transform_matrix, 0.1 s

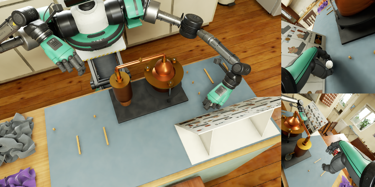R 398 -102 342, 12 7 -99, 82 55 14, 44, tips 15 18 124, 23 76 125, 6 76 125, -10 40 66, -22 40 60. L 568 416 36, 0 0 -100, -34 94 0, 25, tips 14 -24 124, 24 -64 126, 6 -65 125, -10 -40 60, -21 -40 54. Base. Camera 930 13 929, -51 11 -85, 31 95 -7
right matrix: -0.555 0.823 0.122 0.398 0.832 0.550 0.074 -0.102 -0.006 0.143 -0.990 0.342; gripper: 0.044; thumb: 0.015 0.018 0.124; index: 0.023 0.076 0.125; middle: 0.006 0.076 0.125; ring: -0.010 0.040 0.066; little: -0.022 0.040 0.060
left matrix: -0.939 -0.343 0.002 0.568 -0.343 0.939 0.001 0.416 -0.002 0.000 -1.000 0.036; gripper: 0.025; thumb: 0.014 -0.024 0.124; index: 0.024 -0.064 0.126; middle: 0.006 -0.065 0.125; ring: -0.010 -0.040 0.060; little: -0.021 -0.040 0.054
base: 0.000 0.000 0.000

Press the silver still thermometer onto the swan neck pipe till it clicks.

right matrix: -0.554 0.823 0.122 0.398 0.832 0.550 0.074 -0.102 -0.006 0.143 -0.990 0.342; gripper: 0.043; ring: -0.010 0.041 0.066; little: -0.022 0.040 0.059
left matrix: -0.939 -0.343 0.002 0.568 -0.343 0.939 0.001 0.416 -0.002 0.000 -1.000 0.042; gripper: 0.010; thumb: 0.015 -0.037 0.122; index: 0.023 -0.057 0.124; middle: 0.006 -0.060 0.123; ring: -0.010 -0.041 0.058; little: -0.021 -0.040 0.052
